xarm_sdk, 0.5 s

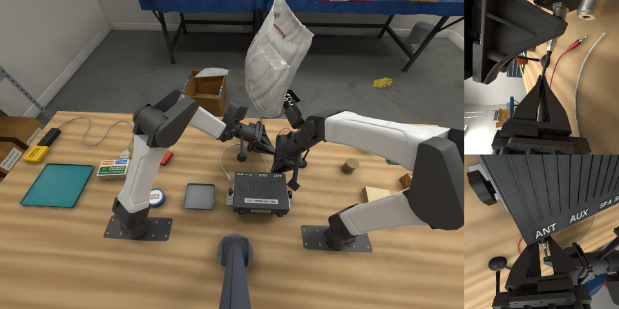R 251 -124 55, 12 38 -92, 0 93 38, 17. L 330 -124 54, -17 -94 -29, -3 29 -96, 4. Camera -88 4 634, 57 3 -82, 5 -100 0
right.set_servo_cartesian([250.7, -124.3, 55.0, 157.6, 6.4, 177.2])
right.set_gripper_position(194)
left.set_servo_cartesian([329.7, -124.0, 54.1, -106.6, -4.4, 171.4])
left.set_gripper_position(48)

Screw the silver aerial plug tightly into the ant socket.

right.set_servo_cartesian([250.6, -123.7, 55.0, 196.4, 9.8, 182.6])
right.set_gripper_position(142)
left.set_gripper_position(20)
